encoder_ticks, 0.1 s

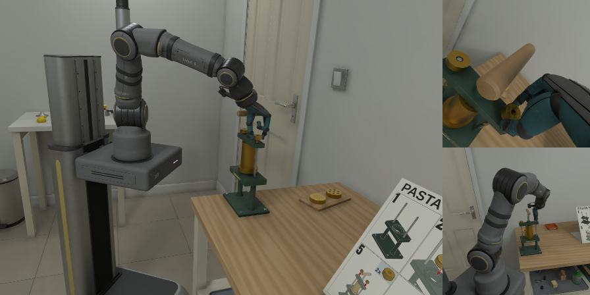R joints -110 -24 -113 100 7 44 -51, 509 -23 258, 0 0 -100, 79 61 0, 12, tips 12 22 104, 12 56 105, 6 37 56. Torso joints 537. Base. Camera 651 -938 503, -26 92 -30, 96 28 5
802,1780,768,3187,2126,2551,1464,12,12,22,104,12,56,105,6,37,56,537,0,0,2048

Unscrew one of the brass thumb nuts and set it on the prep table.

777,1717,766,3131,2103,2629,1372,0,14,38,100,15,40,100,6,37,55,537,0,0,2048
